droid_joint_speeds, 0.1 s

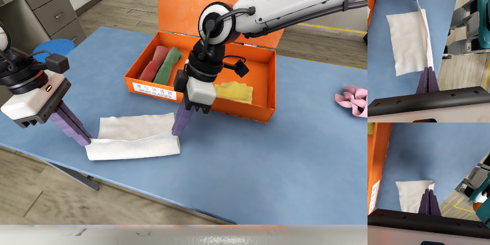R joints 119 13 -128 98 -38 50 140, 386 17 79, -21 31 -93, -98 -9 19, 2. L joints 115 64 -120 116 -68 77 -38, 359 253 76, -16 -20 -97, -98 -9 18, 2. Torso joints 302. Base. Head 0 55. Camera 142 0 460, 57 0 -82, 0 -100 0

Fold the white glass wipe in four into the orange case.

[-0.31, -0.11, 0.10, -0.62, 0.15, 0.46, -0.31, 1.00, -0.17, -0.18, 0.06, -0.51, 0.25, 0.11, -0.37, 1.00, 0.000, 0.000, 0.000, 0.00, 0.00, 0.00]
